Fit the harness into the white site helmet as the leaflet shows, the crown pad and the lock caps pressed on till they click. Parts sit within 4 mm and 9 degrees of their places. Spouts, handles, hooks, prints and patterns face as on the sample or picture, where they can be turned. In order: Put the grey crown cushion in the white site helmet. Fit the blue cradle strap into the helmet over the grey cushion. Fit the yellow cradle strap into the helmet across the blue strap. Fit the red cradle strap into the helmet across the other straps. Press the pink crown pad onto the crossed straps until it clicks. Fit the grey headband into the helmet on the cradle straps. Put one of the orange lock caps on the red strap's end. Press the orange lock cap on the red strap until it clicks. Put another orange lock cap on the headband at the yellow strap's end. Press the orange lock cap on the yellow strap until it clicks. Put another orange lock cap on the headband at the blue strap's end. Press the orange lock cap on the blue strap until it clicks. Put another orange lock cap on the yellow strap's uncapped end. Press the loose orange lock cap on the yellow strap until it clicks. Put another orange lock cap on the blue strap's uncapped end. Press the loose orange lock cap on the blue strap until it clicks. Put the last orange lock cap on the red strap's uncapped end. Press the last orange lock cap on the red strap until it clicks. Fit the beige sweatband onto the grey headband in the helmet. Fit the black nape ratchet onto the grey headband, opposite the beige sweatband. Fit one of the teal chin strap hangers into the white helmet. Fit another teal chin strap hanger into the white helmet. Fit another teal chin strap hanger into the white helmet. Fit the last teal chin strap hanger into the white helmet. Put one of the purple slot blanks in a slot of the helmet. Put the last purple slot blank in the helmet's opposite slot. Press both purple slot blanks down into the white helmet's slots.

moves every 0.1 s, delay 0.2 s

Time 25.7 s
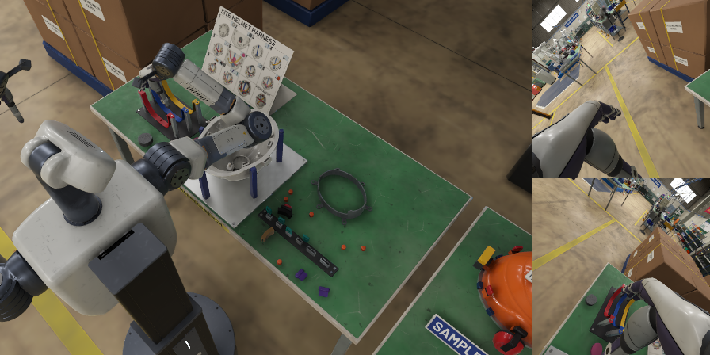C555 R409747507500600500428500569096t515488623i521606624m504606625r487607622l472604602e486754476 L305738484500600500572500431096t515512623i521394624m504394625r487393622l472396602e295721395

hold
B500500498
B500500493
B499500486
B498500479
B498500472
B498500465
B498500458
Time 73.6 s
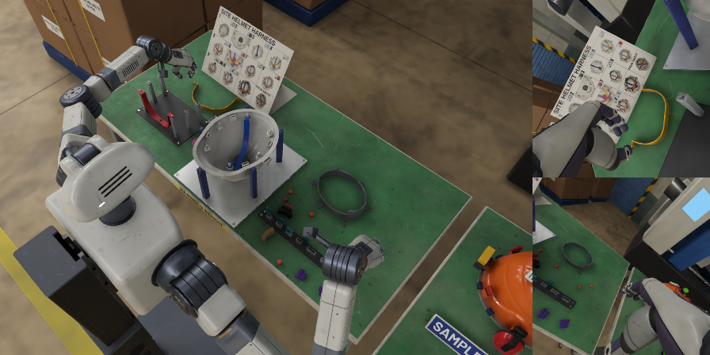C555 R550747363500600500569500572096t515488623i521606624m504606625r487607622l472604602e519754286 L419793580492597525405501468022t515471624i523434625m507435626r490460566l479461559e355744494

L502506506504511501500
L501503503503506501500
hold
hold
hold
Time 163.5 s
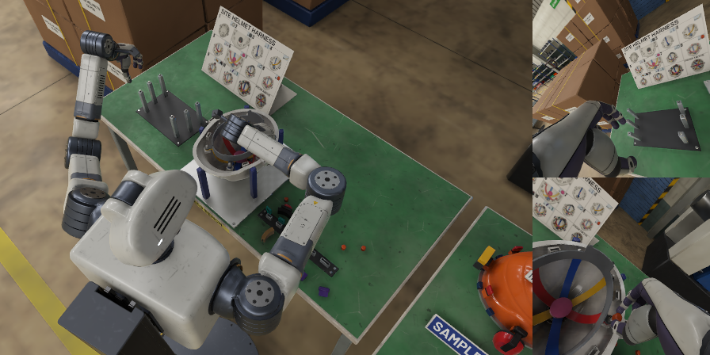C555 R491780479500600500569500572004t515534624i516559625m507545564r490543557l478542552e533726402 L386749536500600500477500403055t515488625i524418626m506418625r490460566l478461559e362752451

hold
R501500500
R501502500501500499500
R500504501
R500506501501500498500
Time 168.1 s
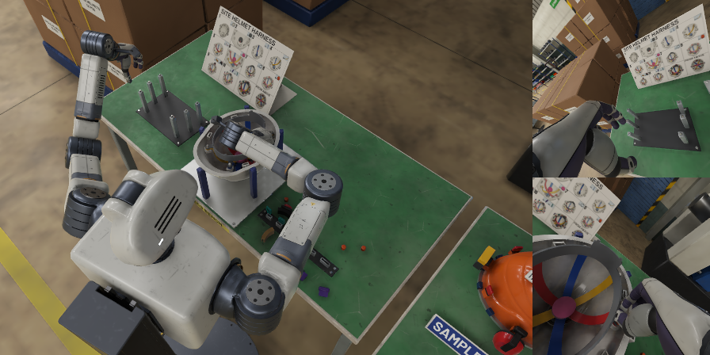C555 R491786479502600502569497573000t522550620i517553624m506544564r490541557l478541552e532729402 L386750537500600500477500403055t515488625i524418626m506418625r490460566l478461559e362752452

R500500499500500500500t494500500i502492497m500499510r500498509l501498507
Rt496512494i504479490m500500505r500500504l501499504
Rt498522486i506469482m500500497r500500497l501501498
Rm500500497r500500497
Ri506470483m500500497r500500497l500500498
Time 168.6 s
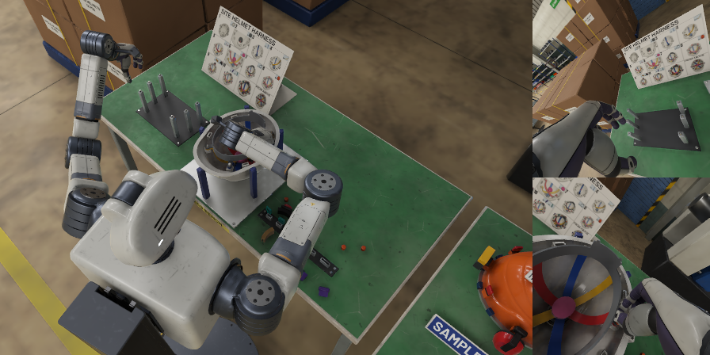C555 R491785479502600502569497573000t522550621i517554625m506544572r490541563l479539557e532729402 L386749536500600500477500403055t515488625i524418626m506418625r490460566l478461559e362752452

Rm500500497r499500497l500500498
Rt498520488i506471484m500500498
Rt496510493i504480490m500499500r499500500l501500500
Rt494491500i500498498m500500502r500501503l501499502
Rt493477503i498511502m500500502r500500504l500499505
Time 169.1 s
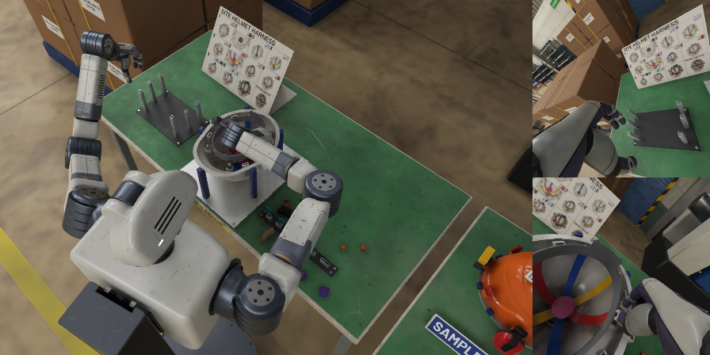C555 R491785479502600502569497573000t524551620i516554625m506544567r490540559l479540554e532729402 L386749536500600500477500403055t515488625i524418626m506418625r490460566l478461559e362752452

Rt493477503i497515503m500500502
Rt493478504m500500502r500500502
R499500497t492480504m500500502r500500502l500500502
Rt491481504m500500502r500500502
Rt492489502m500500502r500500502
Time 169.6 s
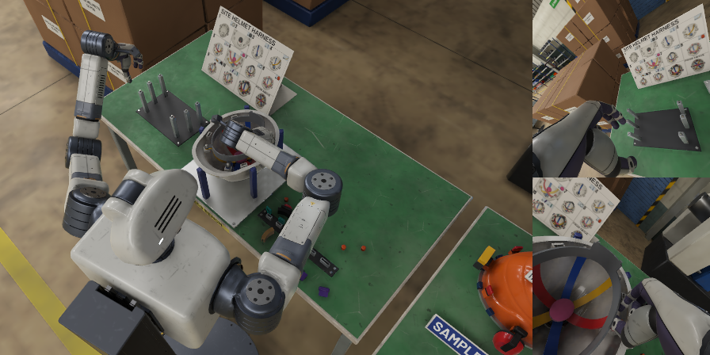C555 R491785480502600502569497572001t521539620i515566627m506543570r490540563l478539558e532729402 L386750537500600500477500403055t515488625i524418626m506418625r490460566l478461559e362752452

Rt499501501m500500502
R500500501t502506500m500500502
R500495500t503507500
R501490499t502505500
R502488499499501502500
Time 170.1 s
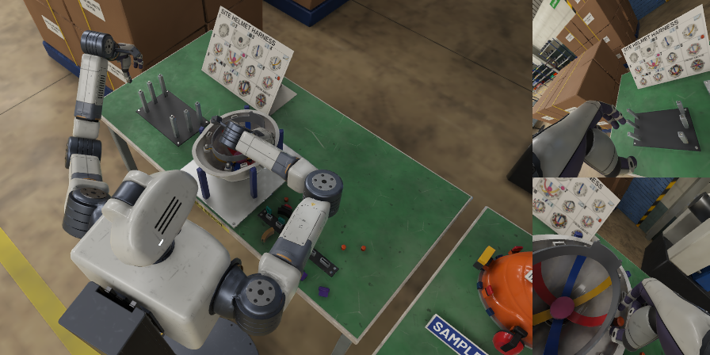C555 R491785479502600502569497573016t514525624i514568627m507543574r490540566l478539560e532729402 L386749536500600500477500403055t515488625i524418626m506418625r490460566l478461559e362752451

R502490499
R501494500499500502500
R500498500
hold
hold
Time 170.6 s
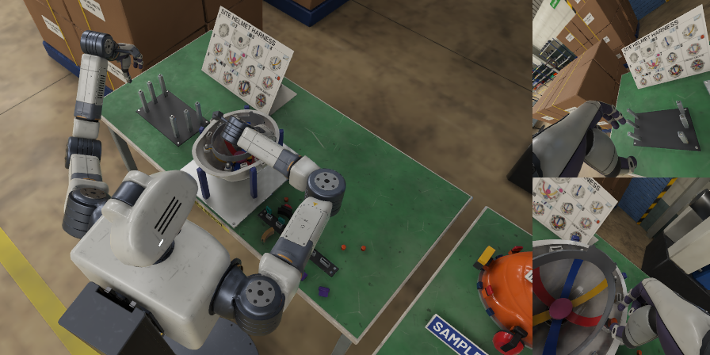C555 R491781479500600500569500572012t515528624i514568627m507543574r490540566l478539560e533727401 L386749536500600500477500403055t515488625i524418626m506418625r490460566l478461559e362752451

Rt500504500i500491500
hold
Rt500504500i501490500
Rt500504500i501491499
R500502500t500504500
R499505500t500504500i501495499
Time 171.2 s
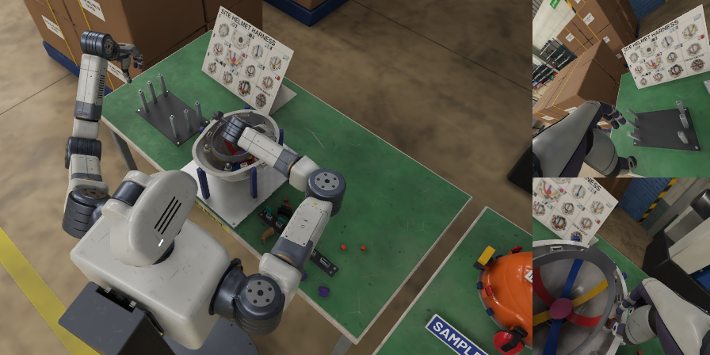C555 R491781479500600500569500572004t515532624i515558627m507543574r490540566l478539560e533727401 L386749536500600500477500403055t515488625i524418626m506418625r490460566l478461559e362752451

R499509499t500505500
R499511499t500503500
R500515499499501500500t501503499i501495499l501500499
R501518499t501505498i501491497m500500498r500500498l501501498
R501521500m500500497r500500497l501500497
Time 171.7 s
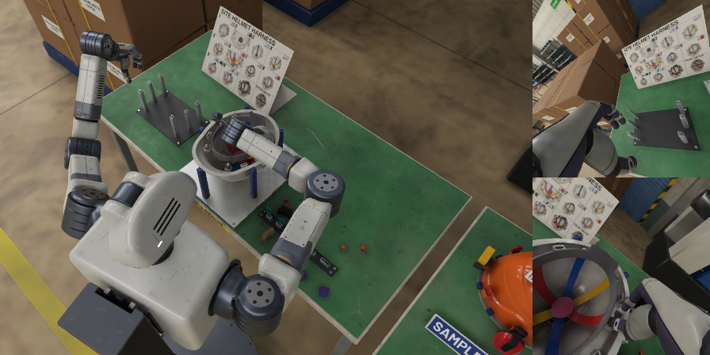C555 R490782478500600501569499572000t515538624i517552626m506543574r490540566l478539560e533728401 L386749536500600500477500403055t515488625i524418626m506418625r490460566l478461559e362752451

R502522500t501505499i501490497m500500497
R502522499t502506498i502490496m500500497r500500497l500500497
R502521499t502507498i502489496m500500497r500500497
R502515500t502508498i502488496m500500497l500501498
R503508501t502510497i502487495m500500497r500501497l501501498
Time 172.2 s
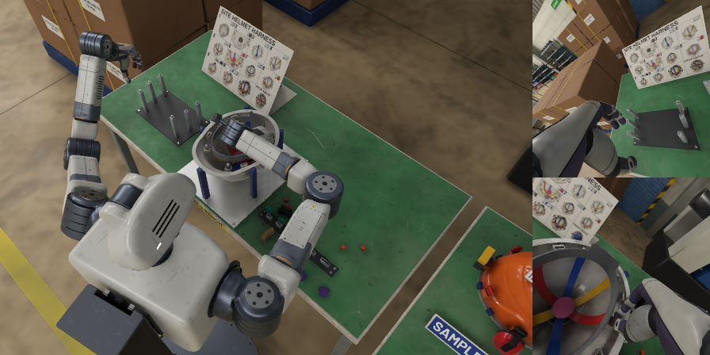C555 R490783478500600502569499572000t514539623i517551625m507543571r490540563l479539557e532729402 L386749535500600501477501403055t515488625i524418626m506418625r490460566l478461559e362752451

R503503501e501497500
R503499501t502512496i502486494m500500497r500501498l500501498e501496500
Rm500500497r500501498l500501498e501496500
R502499500
Rt502509498i496494497m500501498l500501499
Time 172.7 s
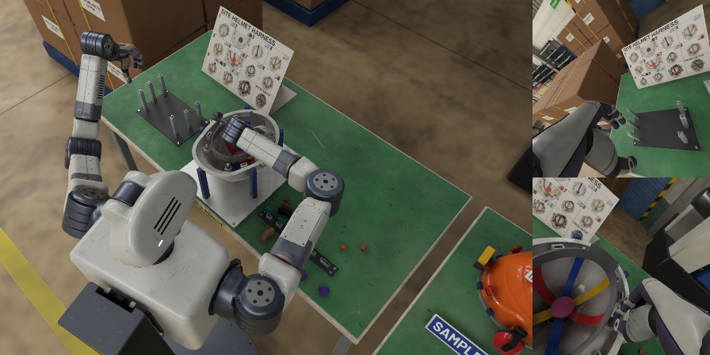C555 R491782479500600500569500572000t515538623i521547624m507544566r490541558l479541553e533728402 L386749536500600500477500403055t515488625i524418626m506418625r490460566l478461559e362752451

Rt501505499i494499499m500501500l500500501
Ri495498499m500500502r500500501
Rt503503499i499497499m500500503r500500502
R500500500t503496500i499506501m500499505r500499504l501499503
Rt503488501i497517502m500499507l500499504
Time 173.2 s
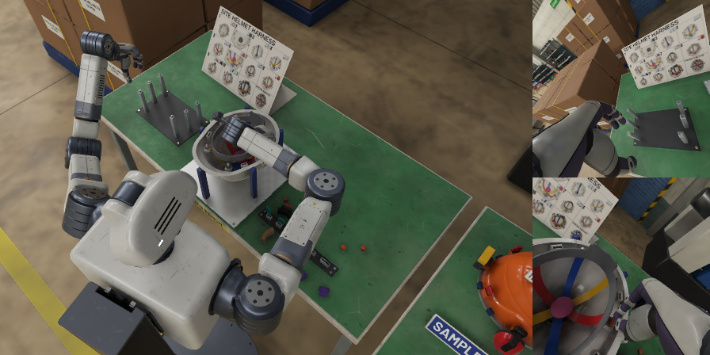C555 R491782479500600500570500572000t512539623i518548625m507544565r490542558l478541553e533727402 L386749536500600500477500403055t515488625i524418626m506418625r490460566l478461559e362752452

R499500500t503486501i498520502m500500507r500497504
R499496499i498516500r500498503l500500503
R501489499500498500500t500495500i499510498r500499503
R507487495500496500500i499505498l500500502
R514491489500493500500
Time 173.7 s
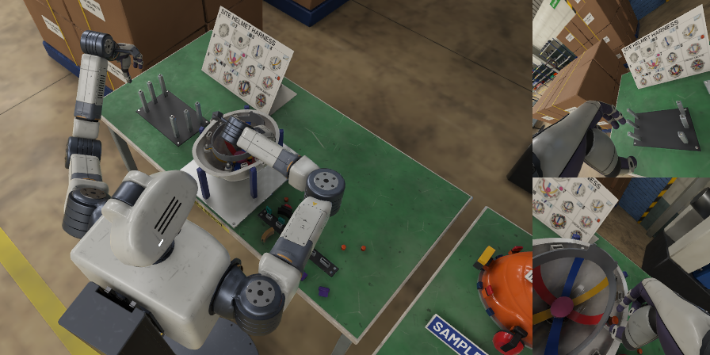C555 R491782478500600500570500572013t515526624i516564627m507544573r490539563l478540557e533727402 L386749536500600500477500403055t515488625i524418626m506418625r490460566l478461559e362752452

R523503481500490501500r500501501l500499501
R533513475500487501500r500501501
R539523470499485500500e545508460
R541527468500484500500e544506456
R539530469500483500500
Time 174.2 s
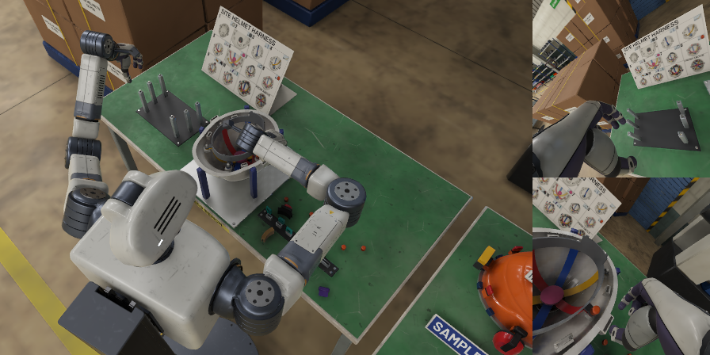C555 R501781471500600500558500582017t515525624i515569625m507544574r490540565l478539559e545727394 L386749536500600500477500403055t515488625i524418626m506418625r490460566l478461559e362752452

R538531470500483500500
R537533471500483500500
R536535471500484500500
R535538472500484501500e520507457
R533540474500483501500e516505461
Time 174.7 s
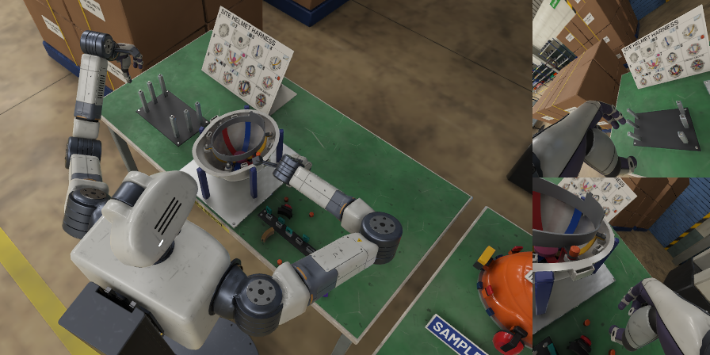C555 R520796457500600500532500595017t515524624i515569625m507544574r490540566l478539559e564731372 L386749536500600500477500403055t515488625i524418626m506418625r490460566l478461559e362752452

R530542477500483500500e511506469
R524545481500484500500e506509478
R517542487500487500500
R510534493500490500500
R504522497500494500500
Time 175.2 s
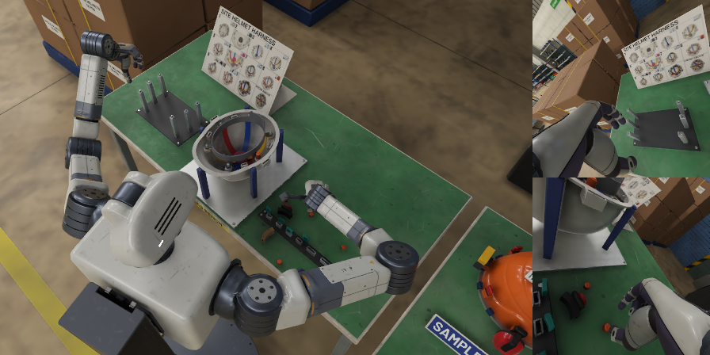C555 R535816446500600500505500600017t515524624i515569625m507544574r490540566l478539559e571735355 L386749536500600500477500403055t515488625i524418626m506418625r490460566l478461559e362752452

hold
R499502500500499500500
hold
hold
R500505501t500505500i500497500
R500511501
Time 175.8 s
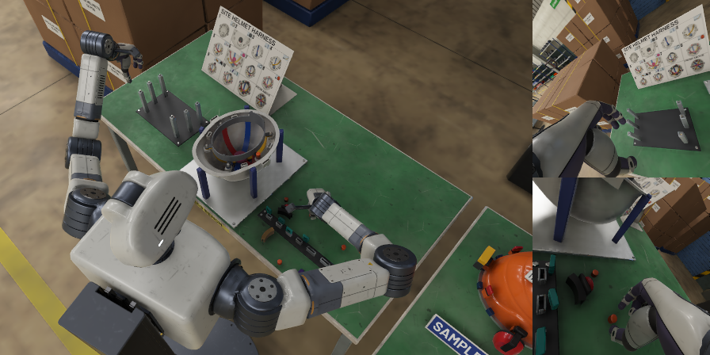C555 R536824444500600500498500600017t515524624i515569625m507544574r490540566l478539559e570738354 L386749536500600500477500403055t515488625i524418626m506418625r490460566l478461559e362752452

R500514501i500497500
R500512501501500501500t500504500i500496500
hold
R501503500t500503500i500496500
Rt500504500i500496500
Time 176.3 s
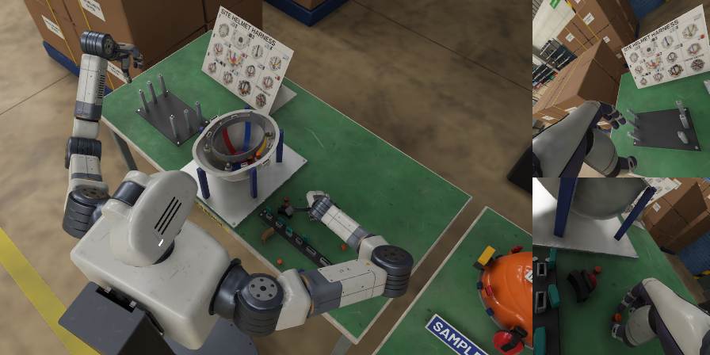C555 R536829445500600500498500600009t515530624i515565625m507544574r490540566l478539559e569740355 L386749536500600500477500403055t515488625i524418626m506418625r490460566l478461559e362752452

Ri500496500
Rt500504500i500496500
Rt500502499i500498499
Rt501507498i501493498m500500498r500500499l501500499
Rt501512496i502488496m500500497r500500497l501500497
Rt501513496i502487496m500500497
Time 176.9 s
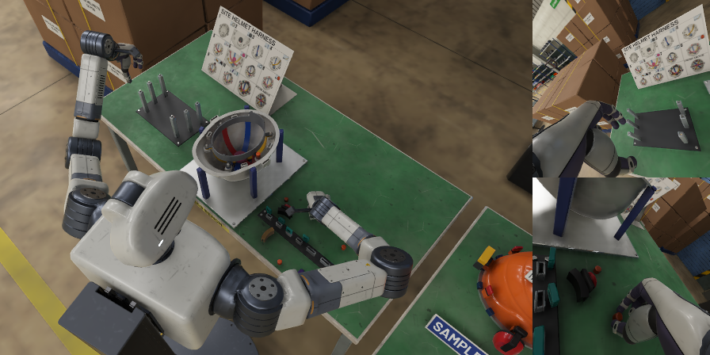C555 R536829445499600500498500600004t515534625i515561626m507544574r490540566l478539559e569741355 L386749536500600500477500403055t515488625i524418626m506418625r490460566l478461559e362752452

Rt501514496i502487496m500500497r500500497
Rt501512497i502490497m500500497r500500497l501500498
Rt501507498i501494498m500500497l501501498
Rt501505498i501495498m500500497r500500497l500500498
Rm500500497l500500498
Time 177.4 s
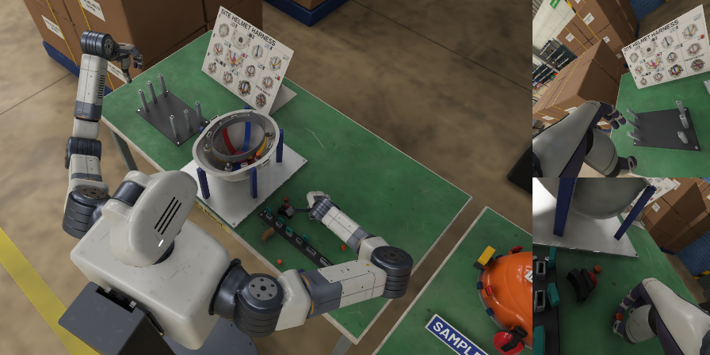C555 R536829445499600500498500600002t515535624i516560625m507544570r491540562l479539556e569741355 L386749536500600500477500403055t515488625i524418626m506418625r490460566l478461559e362752452

Rm500500497r499501498l500501498
Rl500501499
R500498500
R500487500r500502499
R500474501
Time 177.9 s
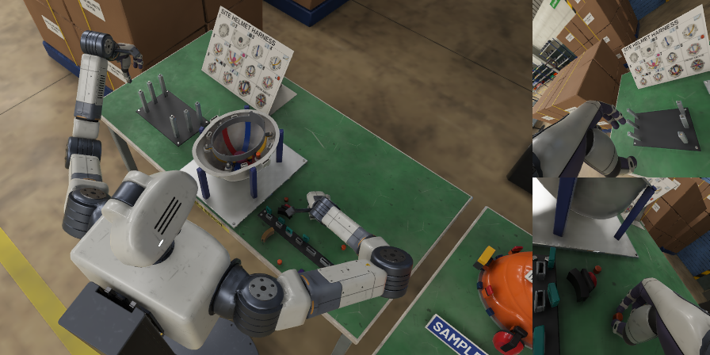C555 R536829445499600500498500600003t515534624i516560625m507544565r490541558l479541553e569741355 L386749536500600500477500403055t515488625i524418626m506418625r490460566l478461559e362752452

R498459504e507475499
R495449507
R491444514499501499500
R488447520
R483451529
